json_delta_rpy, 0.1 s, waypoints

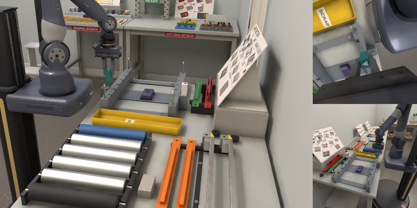R 252 133 160, 0 -1 -100, -100 2 0, 26. Base. Camera 704 -1260 666, -15 90 -42, 98 17 3

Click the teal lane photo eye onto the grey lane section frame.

{"arm": {"position": {"x": -26.5, "y": 13.6, "z": -11.2}, "rotation": {"roll": 0.4, "pitch": 0.3, "yaw": 0.1}, "grip": 0.00}, "base": {"forward": 0.0, "left": -0.1, "turn_left": 0.0}}
